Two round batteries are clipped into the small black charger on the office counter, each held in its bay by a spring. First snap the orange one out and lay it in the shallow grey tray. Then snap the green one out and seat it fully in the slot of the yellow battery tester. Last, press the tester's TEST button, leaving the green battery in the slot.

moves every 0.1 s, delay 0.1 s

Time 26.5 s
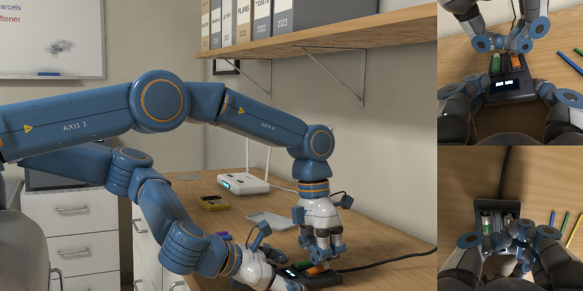C509 R545584444512599492540488409000t500488606i516509609m485509609e470509420 L528593441585539536534514407067t500546616i515464616m485450617e445553486

R501501500
R500502500
R499505500t500498501
R499507500
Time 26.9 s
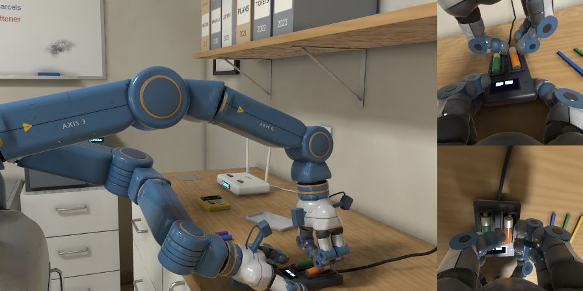C509 R546585445513599493540488409012t500482608i516516609m485516609e470509420 L528593441585539536534514407067t500546616i515464616m485450617e445553486

R500507500
R500506500
R499504500
R499503500
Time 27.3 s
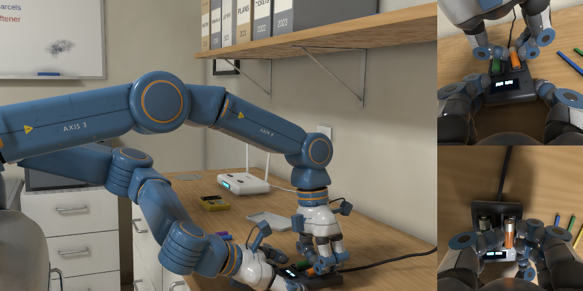C509 R546588445513599493540488409013t500482608i516517609m485517609e471511420 L528593441585539536534514407067t500546616i515464616m485450617e445553486

hold
hold
Rt500503500i500497500m500497500
Rt500505500i500495501m500495501
